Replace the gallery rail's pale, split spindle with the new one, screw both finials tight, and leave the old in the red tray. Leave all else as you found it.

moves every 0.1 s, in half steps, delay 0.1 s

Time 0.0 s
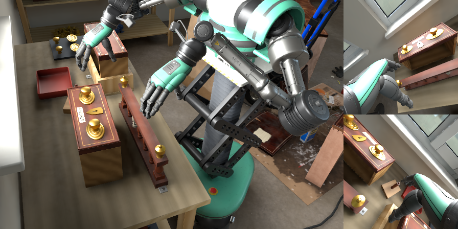C540 R444647492501600500417501445096t515488623i521606624m504606625r487607622l472604602e463635583 L501633422501600500583499555096t515512623i521394624m504394625r488393622l472396602e591624406

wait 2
Li501500500r500511501l500502501
Li502500500m501500500r500542494l502524507
Li502500500m502500500r502564467l506554496
Lr503552448l507562468
Lr502524453l504538454
Li501500500l501512465
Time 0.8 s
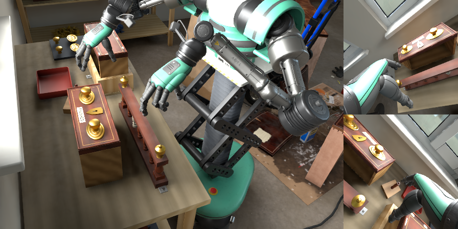C540 R444647492501600500417501445096t515488623i521606624m504606625r487607622l472604602e463635583 L501633422501600500583499555096t515512623i523394624m506394625r489457592l477449598e591624406

Ll500499484
Lr500500498
Lr500500498l501500496
Ri501500500r500489501l500498501 Lr500500499l501500498
Ri502500500m501500500r500458494l502476507
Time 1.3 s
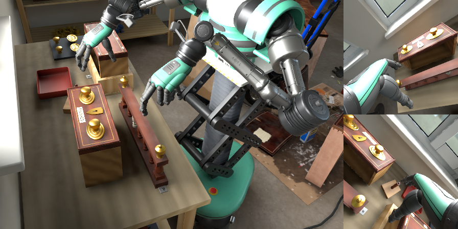C540 R444647492501600500417501445096t515488623i521606624m504606625r487607622l472604602e463635583 L501633422501600500583499555096t515512623i524395624m506394625r490460567l478461561e591624406

Rm502500500r502436467l506446496
Rm502500500r503448447l507438468
Ri501500500r502475456l504462454
Rl502488462
Rl500500484
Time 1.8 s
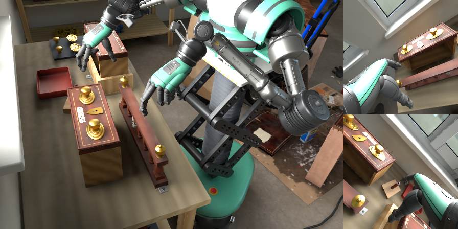C540 R444647492501600500417501445096t515488623i523605624m506606625r490539575l478538577e463635583 L501633422501600500583499555096t515512623i524395624m506394625r490460566l479461560e591624406

Ri500498501r500501495l501500494 Li500502501
R505498497500508500500t500506501i500491501m500494500 L500502496500520500500t500494501i500509501m500506500
R513496495500522500500t500511501i500486501m500488500 L500506488500552500500t500489501i500515501m500512500
R524496489500534500500t500511501i500488500m500488500 L503508480500576500500t500489501m500512500
R527494487500542500500t500513500i500490499m500488500 L502508476500588500500t500487500i500510499m500512500
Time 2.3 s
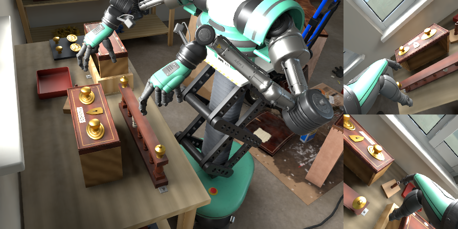C540 R445647491501600500414501449095t515491624i523599626m506603625r490540567l479539560e463636580 L501634421501600500589499546095t515509624i524401626m506397625r490460566l479461560e595623406

R529494486500544500500t500513500i500489500m500488500e493496442 L501508474501592502500t500487500i500511500m500512500
R530494483500544500500t500513500i500488500m500488500e470438459 L500508475501592502500t500487500i500512500m500512500
R530494483500544500500t500511500i500494500m500488500e454380471 L499510478499594503500t500489500i500506500m500512500
R525494488500546500500t500504500i500495500m500495500e458358471 L501510477498594501500t500496500i500504500m500505500
R526496490501548497500t500503500m500496500e476370458 L501512477500594500500t500497500i500502500m500504500
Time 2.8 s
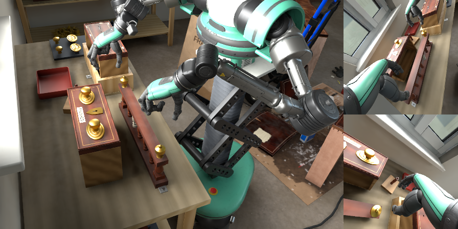C540 R453645487500600500401500489053t515512624i523579625m506582625r490540566l479539559e457624569 L501636414501600500591499458053t515488624i524421625m506419625r490460566l479461560e596624407

R527492487501548497500t500505500i500496500m500497499e492386449 L500508475500594500500t500495500i500504500m500503500l500500499
R529492486499546498500t502525495i499488498m500487497r500500498l500501498e504402445 L499510478498594501500t501475495i499513498m500513497r500499498l500500498e419484499
R529494486499546498500t500505500i500497500m500497500r500500499l500501500e513418445 L500510479497594499500t500495500i500503500m500503500r500499500l500500499e429460496
R525494488500542500500t500495500i500503500m500503501l500500501e515436450 L500508479497584499500t500505500i500497500m500497500e441448497
R520492491500536500500t499487502i501507501r500500501e517452456 L501506481498570501500r500500501l500500501e454444496
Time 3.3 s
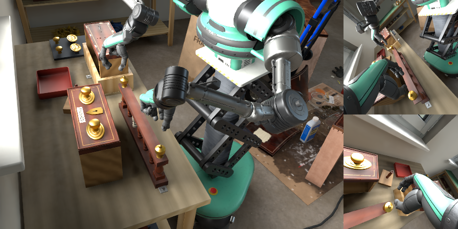C540 R461644484500600500405500532026t516529622i523570624m506571624r490540565l479540558e455595555 L501640408500600500526500403026t516471622i523430624m506430624r490460565l478461559e576622407

R518494492500532500500e514466464 L501508486500562500500e468432495
R518498492499528498500e515474469 L499506487500560500500e469418497
R517500493499524498500e514480472 L501506486500560500500e470408503
R515502494500522500500e514486476 L501508486499560498500e466412512
R513508495500518500500e511490478 L502510483497564499500e459418521
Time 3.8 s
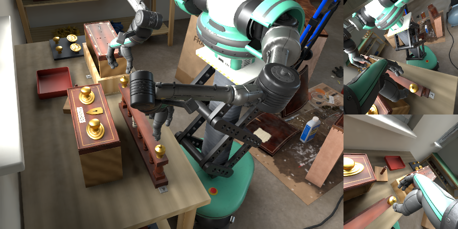C540 R466644481500600500419500558046t515517624i524577625m506577625r490540566l479539560e459586546 L501641404500600501466501406046t515484624i524423625m506422625r490460566l478461560e566602406

R509516495500512500500e507494484 L503516480497572499500e452424529
R503520498500506500500e504496491 L504524482499564498500e458448528
R500522500e503496496 L501536490500536500500
R500518500e503496496 L501538497500514500500
R502510499 L502522499
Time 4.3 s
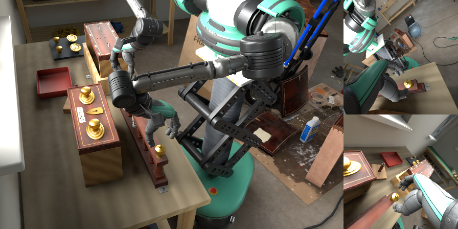C540 R467648480499600500425500566046t515517624i524577625m506578625r490540566l479539560e461584542 L501646400500600500423500436046t515484624i524423625m506422625r490460566l478461560e556587412

hold
hold
hold
hold
R501512506t500504500i500498500m500498500e501494502 L500514504t500498500i500502500m500502500
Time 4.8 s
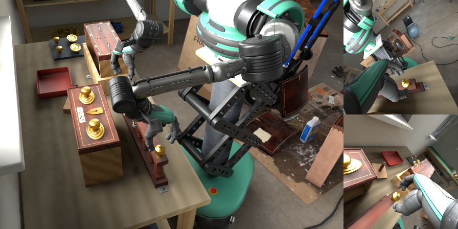C540 R467649480500600500425500566046t515517624i524577625m506578625r490540566l479539560e462584542 L501649400500600500422500437046t515484624i524423625m506422625r490460566l478461560e556589412

R500524512t500506500i500495500m500495500e504484503 L499526507t500495500i500504500m500504500
R500528509e504480500 L499532507i500504500m500504500
R502528503t500505500i500495500m500495500e509482492 L499528503t500496500i500504500m500504500
R501518502t500504500i500495500m500495500e504492495 L500518500t500497500i500504500m500504500
Rt500504500i500495500m500495500e502496499 L500504500t500497500i500504500m500504500
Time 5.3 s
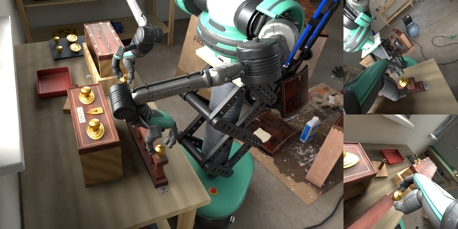C540 R468655482500600500425500566035t515522624i524572625m506572625r490540566l479539560e463580541 L501655401500600500422500437037t515479624i524427625m506427625r490460566l478461560e555591412

R500498500t500501500i500495500m500495500 Li500504500m500504500
Rt500499500i500495500m500495500 L501500502t500497500i500504500m500504500
Ri500495500m500495500 Lt500501500i500504500m500504500
Ri500495500m500495500 Li500504500m500504500
Ri499500500m500495500 Li500504500m500504500
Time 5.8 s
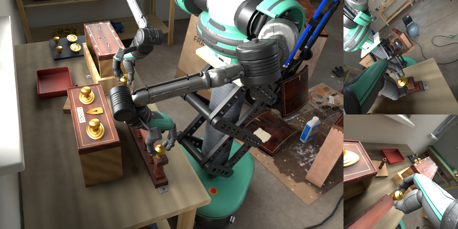C540 R467656482499600500425500566026t515523625i524565626m506565625r490540566l479539560e463580541 L501656401500600500422500437029t515477624i524434625m506433625r490460566l478461560e555591412

Ri500501500m500495500 Li500504500m500504500
Rm500495500 Li500504500m500504500
Rt501511498i499493498m500496498r500501499l500500499 Li500499500m500504500
Rt501518496i499489497m500493496r500500497l501500497 Lm500504500
Rt501516496i499491497 Lm500504500
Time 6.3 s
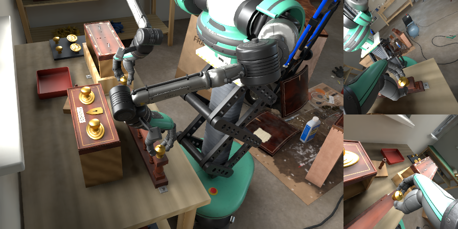C540 R467656482499600500425500566023t515524624i524564626m506560626r490540566l479539560e463580541 L501656401500600500422500437025t515479624i524437626m506439625r490460566l478461560e555591412

Rt501517495i499490497m500492496r500500497 Lt500499500i500501500m501500500
Rt502520495i498489497m500491496r500500497l501500497 Lt500491499i499505499m500503498r500500499l501500499
Rr500500497 Lt501486497i499507498m500505497r500500497l501500497
R500498500500492500500r500500497 L502500499500492500500t501485497i499507498m500506497
R500500500500450500500m499491496r500500497l500500498 L502500499500450500500t501484496i499508497m500507497r500500497
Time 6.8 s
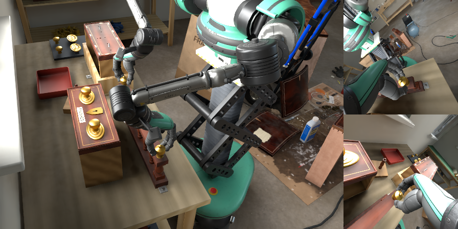C540 R468656482500600500425500566021t515526624i524563626m507560625r490540561l479539555e463580541 L501656401500600500422500437022t515476624i524437625m506441625r490460564l479461558e555591412

R499500498500406500500e487476555 L502500499500406500500t502482495i499509497m499508496r500500497l501499498e545508477
R500498500500384500500t502521494i498488496r500501497l500501498 L503498501500384500500t504479494i498510497m499510496l501499498
R502498499500380500500t503523493i498487496m499489495e484484594 L503498501500378500500t505476493i498511497m499511495r500500497l501499498
R503498501501380502500t503526491i497485495m499488494 L504498500503378501500t506473491i498511496m500511495r500500497l500500498
R505498502501382502500t503527491r500501499l500501499e489506612 L505498502501380502500l500500498
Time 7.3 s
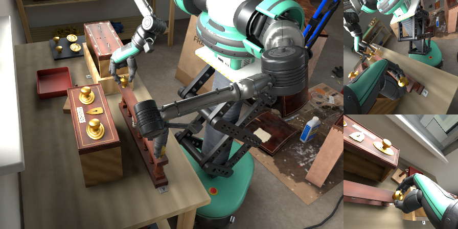C540 R467656482501600500400501492020t515526624i524563626m506560625r490540558l479540552e460576557 L500656401501600499490499401020t512476624i524439625m506442624r490460561l479460555e569592406

R505498502500384500500i497484494m500488494e496512612 L507498501501382502500t507473492r500499497l500500498
R506498503500386500500t502526491i498483494r499501499 L508498502501384502500t508474492i498511496l500499498
R506498503498402501500e508506571 L507498505501400502500
R507500505499420498500 L508498507502420503500
R506500506501430497500t501524491i497481493r500502499l500501499 L509498509501430502500t510474492i498512496m499513494r500499499l500499499
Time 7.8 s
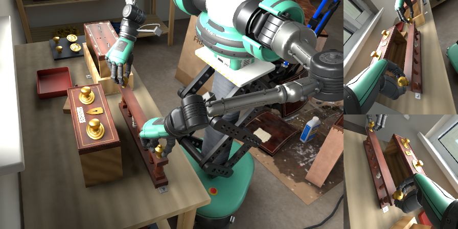C540 R467656482499600500462500407020t516528624i524565626m505560625r490541556l478541551e459578582 L500656400501600499585499447020t511474624i524438625m506440625r490459557l478459552e597593404

R506498506500434500500 L509498509503432501500
R506498506500434500500e491534509 L509498511503432501500
R506498506502434499500e482566508 L508498514500434500500t510476492i497514495r499499499e528512505
R504500507502434499500e482582501 L506498515500434500500e519520501
R503500510502426499500e483586486 L506498515502426499500e507520501
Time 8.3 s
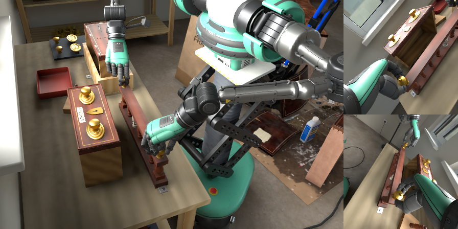C540 R467656481499600500524500403020t515528624i524564626m505561625r490543556l478542551e458585586 L500656399500600500600500507020t513473624i523437625m506440625r490458556l478458551e608594406

R503500510503418498500e485570465 L506498515502416499500e489508497
R503500510503410498500e487544445 L504498516502410499500t504476492i499515495m500513494
R502500512503400498500e489526424 L503498517500400500500
R502500512503390498500e493518405 L500498516499390498500
R501500511503384498500e500512394 L499498514501384497500
